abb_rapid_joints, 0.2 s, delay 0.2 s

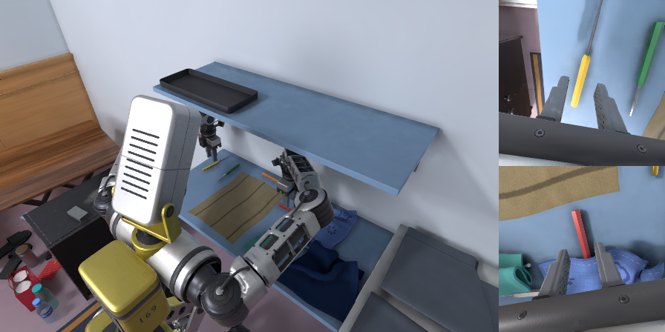R joints 104 10 -114 63 -67 79 -43, 544 -61 59, 0 0 -100, 100 0 0, 33. L joints 103 44 -114 59 106 -82 3, 559 373 54, 0 -1 -100, -16 -99 0, 34. Torso joints 239. Base. Camera -152 -477 873, 59 51 -63, 64 -76 -3
T_ROB_R: MoveAbsJ [104.2,10.1,-113.8,62.7,-67.4,78.5,-42.7], vmax, fine, tool0;
T_ROB_R: g_MoveTo 32.5;
T_ROB_L: MoveAbsJ [103.1,43.6,-114.5,58.7,106.4,-81.8,2.8], vmax, fine, tool0;
T_ROB_L: g_MoveTo 33.7;
Set_torso [239.3];
Set_base [0.0,0.0,0.0];

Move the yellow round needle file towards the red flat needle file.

T_ROB_R: MoveAbsJ [101.5,10.7,-114.7,63.6,-69.0,75.5,-42.9], vmax, fine, tool0;
T_ROB_L: MoveAbsJ [101.5,43.7,-116.6,59.4,107.1,-78.3,2.9], vmax, fine, tool0;
T_ROB_L: g_MoveTo 29.7;
Set_torso [238.4];
Set_base [-0.1,0.0,0.0];
